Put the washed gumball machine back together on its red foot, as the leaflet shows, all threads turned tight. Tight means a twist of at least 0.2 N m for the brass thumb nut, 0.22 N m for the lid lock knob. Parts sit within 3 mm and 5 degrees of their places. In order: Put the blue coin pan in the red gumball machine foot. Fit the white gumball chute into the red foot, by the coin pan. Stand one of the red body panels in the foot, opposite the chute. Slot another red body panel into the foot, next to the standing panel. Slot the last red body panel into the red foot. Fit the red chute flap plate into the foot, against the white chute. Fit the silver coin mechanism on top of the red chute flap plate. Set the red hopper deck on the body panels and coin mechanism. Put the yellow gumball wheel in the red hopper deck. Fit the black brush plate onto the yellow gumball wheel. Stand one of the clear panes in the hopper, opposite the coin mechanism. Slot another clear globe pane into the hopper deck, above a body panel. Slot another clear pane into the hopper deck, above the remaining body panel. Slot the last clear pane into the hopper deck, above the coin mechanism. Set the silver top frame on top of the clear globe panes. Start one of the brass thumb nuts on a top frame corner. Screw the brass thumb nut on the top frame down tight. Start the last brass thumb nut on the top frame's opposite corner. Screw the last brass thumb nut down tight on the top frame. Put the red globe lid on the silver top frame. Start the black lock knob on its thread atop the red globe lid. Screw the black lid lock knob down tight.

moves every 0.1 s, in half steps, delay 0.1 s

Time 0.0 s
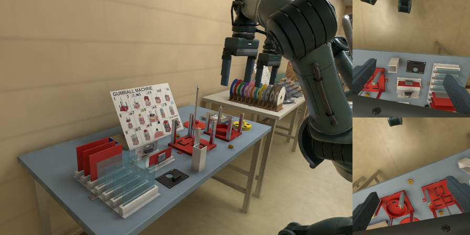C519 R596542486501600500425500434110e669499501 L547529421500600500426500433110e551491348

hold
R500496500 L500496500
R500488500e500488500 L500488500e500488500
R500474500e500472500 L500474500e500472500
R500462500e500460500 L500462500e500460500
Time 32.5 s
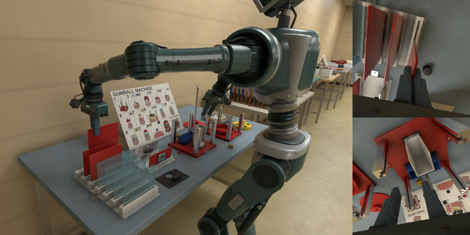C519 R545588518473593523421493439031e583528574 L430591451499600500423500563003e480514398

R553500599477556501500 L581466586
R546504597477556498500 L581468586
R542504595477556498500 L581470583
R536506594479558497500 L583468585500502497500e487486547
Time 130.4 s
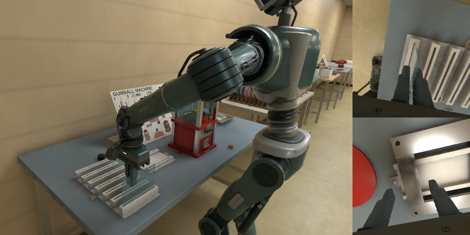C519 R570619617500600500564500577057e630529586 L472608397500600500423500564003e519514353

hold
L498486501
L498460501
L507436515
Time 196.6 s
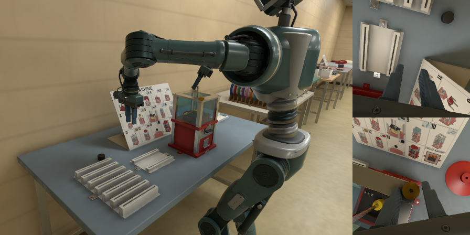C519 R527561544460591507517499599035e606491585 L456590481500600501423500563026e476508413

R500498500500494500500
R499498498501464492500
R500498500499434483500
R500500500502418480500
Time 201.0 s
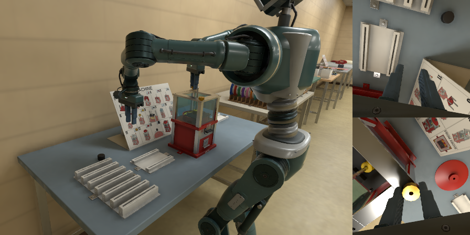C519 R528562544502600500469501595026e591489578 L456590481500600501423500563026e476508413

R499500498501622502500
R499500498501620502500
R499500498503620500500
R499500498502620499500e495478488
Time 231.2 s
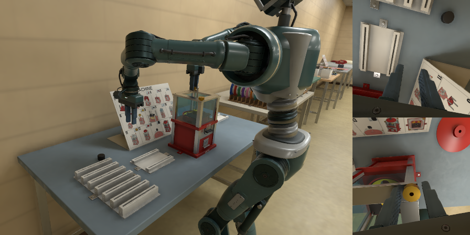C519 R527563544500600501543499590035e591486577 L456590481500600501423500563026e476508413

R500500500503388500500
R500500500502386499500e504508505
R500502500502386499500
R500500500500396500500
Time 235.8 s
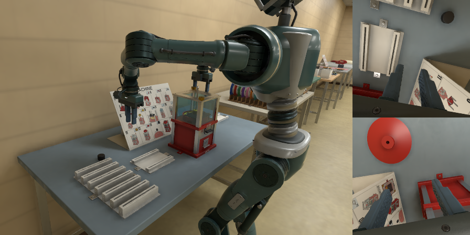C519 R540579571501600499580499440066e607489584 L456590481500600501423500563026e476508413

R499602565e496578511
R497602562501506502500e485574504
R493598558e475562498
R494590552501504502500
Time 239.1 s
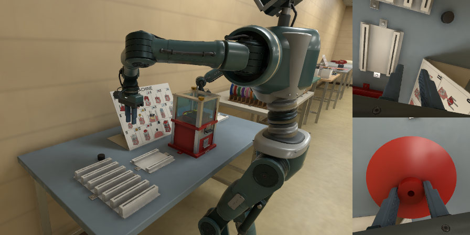C519 R541613590499600500582500442040e602516585 L456590481501600501423500563026e476508413

R517384455499474498500
R517384452499472498500
R517384452500470500500
R517384452502468499500
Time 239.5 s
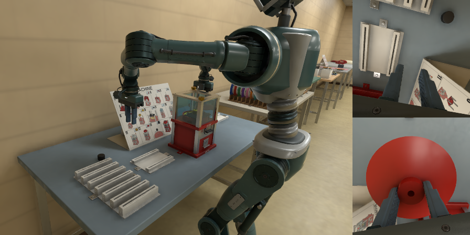C519 R545588580499600500591500459040e611501587 L456590481500600501423500563026e476508413

R516384453499466498500
R516384453499466498500e526448491
R515386449500466500500e522450489
R511388441500466500500e511450485
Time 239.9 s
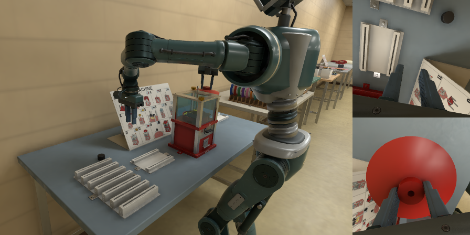C519 R549564570500600500598500482040e619490586 L456590481501600501423500563026e476508413

R502398431499468498500
R488410416499468498500
R472430404500468500500
R460452395500468500500
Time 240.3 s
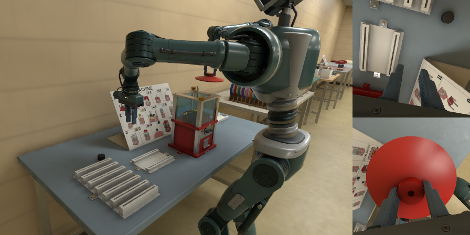C519 R548544555500600500600500506040e619480583 L456590481500600501423500563026e476508413

R453472389499470498500
R447490388499474498500e403472455
R445502395500478500500
R448510405500482503500
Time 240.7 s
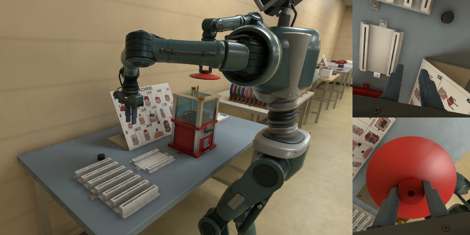C519 R538539532501600500596499526040e601473576 L456590481500600501423500563026e476508413

R459520425498486501500
R472530450498492501500
R486528473498496501500
hold
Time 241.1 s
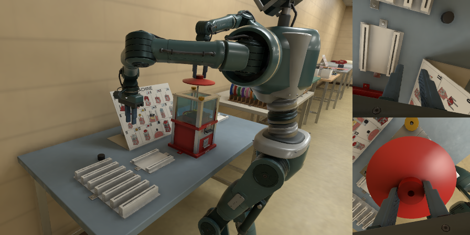C519 R530544517500600500594500535040e586473567 L456590481500600501423500563026e476508413

R499502498
hold
hold
R501502502
R503508503497500500500
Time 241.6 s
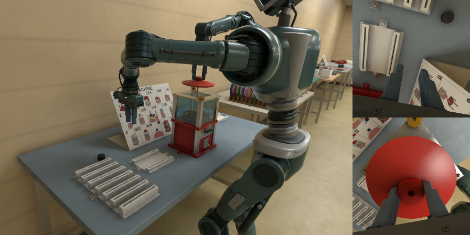C519 R529545517500600499594500535040e584474567 L456590481500600501423500563026e476508413

R501512502
R498516501
R500520500
R500524500
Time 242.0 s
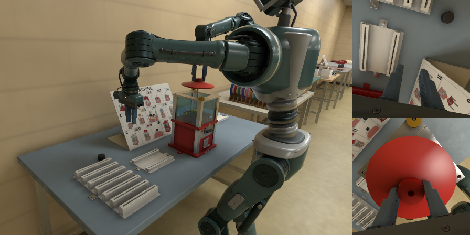C519 R530547517500600498594501535040e584475567 L456590481500600501423500563026e476508413

R500534500
R500540500
R500536500
R500524500
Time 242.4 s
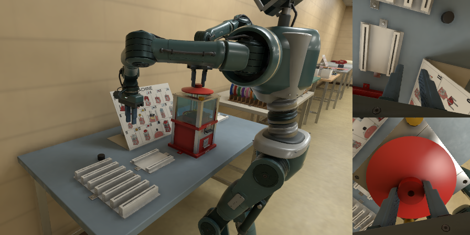C519 R530555517500600498594500535040e582478568 L456590481500600501423500563026e476508413

R500512500
R500502500
hold
hold
R500502500500500500526
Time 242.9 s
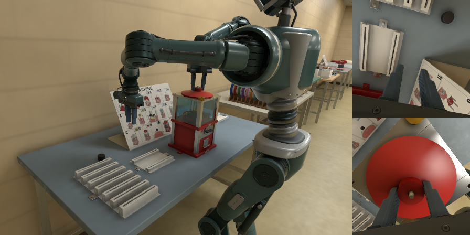C519 R530558517500600498594500535040e581480568 L456590481500600501423500563026e476508413

hold
hold
hold
R500500500
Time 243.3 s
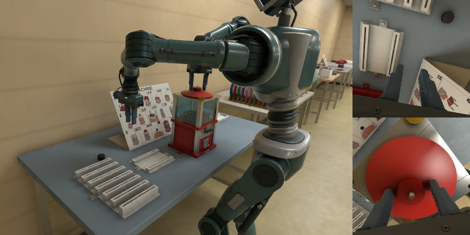C519 R530558517500600498594500535064e581480568 L456590481500600501423500563026e476508413

hold
R500484500 L490504498500488500500
R500452503 L471512493500466500500
R503434526 L460516492500450500500
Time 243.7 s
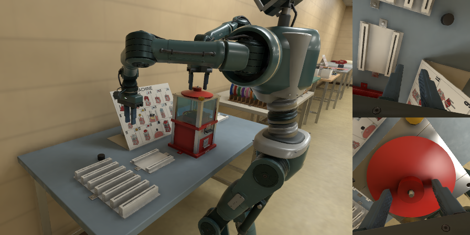C519 R530556517500600498594500535066e582480568 L455591481500600501419500558026e476508413

R510438562 L460516492499442498500
R517462593 L464514491499442498530
R519492611e568508542 L465512492500442500500
R518514617 L466514494500442500500
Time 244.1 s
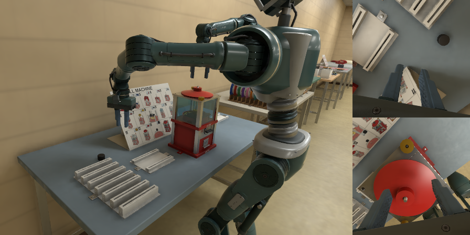C519 R532545532500600498594501535066e592476573 L446594479501600501402501520032e476511415

R518524617 L468514493498442501500
R518528617 L468512493498442501500
R518528617 L468512493500442500500
R519526611 L468512493500442500500
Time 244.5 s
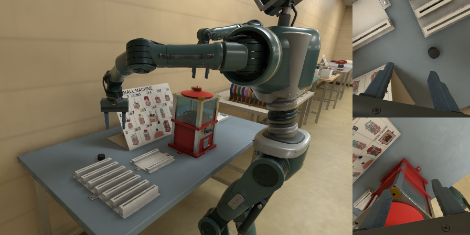C519 R536550557500600498594501535066e605482581 L440597477500600500403500477056e476513417

R517524600 L466514494500442500500e500506518
R513520582 L464516491500442500500e499506521
R509514565 L458516490500442500500
R506508542 L458516490500452500500
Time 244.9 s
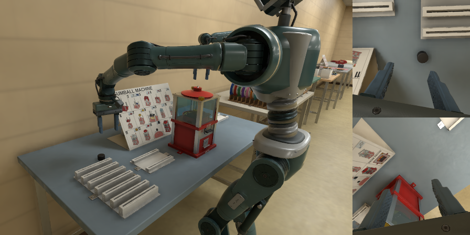C519 R539555577500600498594501535066e613488585 L432600475500600500422500438056e476515421

R502504519 L458516490500468500500
R501502504 L467514491498482501500
hold
hold
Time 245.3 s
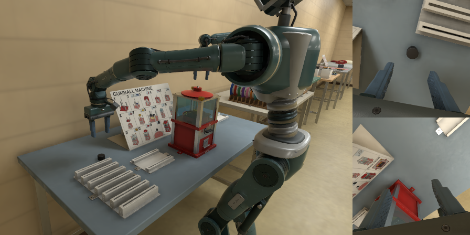C519 R540556581500600498594500535066e614489586 L425603474500600500437500422056e476519426

hold
hold
hold
R500510500e499504498 L500510500e500508500
R500526500e499520498 L500526500e500524500
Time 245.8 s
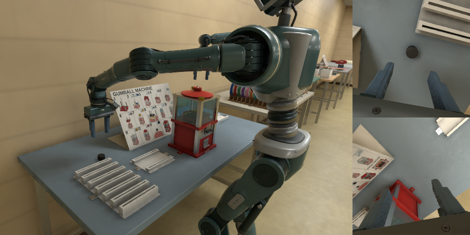C519 R540556580500600498594500535066e614489586 L425603474500600500437500423056e476519427

R500542500e499536498 L498542501e500540500
R499550498e500546500 L498550501e501548502
R500552500e498550501 L500554500e501550502
R500548500e498548501 L500548500e500546500
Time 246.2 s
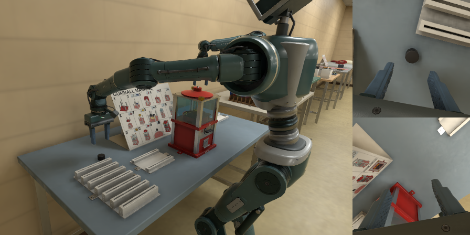C519 R540565580500600498594500535066e614496585 L424612474500600500437500423056e476527427

R500538500e500542500 L500538500e499540496
R500520500e502528499 L500520500e498526494
Le499508498
hold
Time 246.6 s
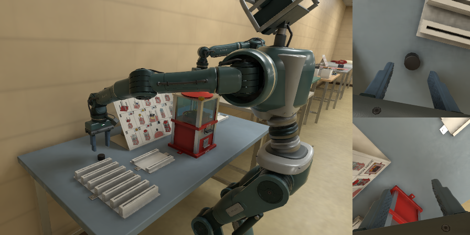C519 R540572580500600498594500535066e614504585 L424619474500600500437500423056e476535427

hold
hold
L500504500502498499500
L500520497502492499500
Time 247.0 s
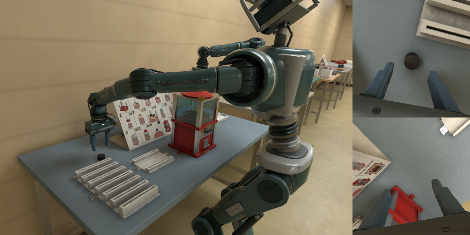C519 R540572580500600498594500535066e614504585 L424619474500600500437500423056e476535427

L500538497500486500500
L502548499500488500500
L500546500500492500500
L500540500
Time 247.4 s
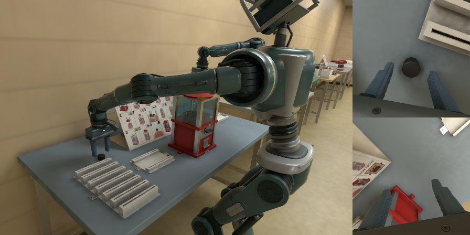C519 R540572580500600498594500535066e614504585 L425627473500600500443500418056e477539429

L499530498
L500516500
L500506500
hold
